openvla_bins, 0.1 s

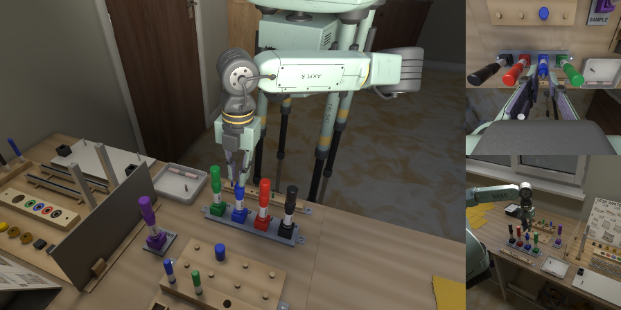R 12 44 647, 2 79 62, -92 -22 31, 18. Base. Camera 1355, -2 -78 -62

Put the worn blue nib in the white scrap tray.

128 129 128 128 128 128 38 128 128 128
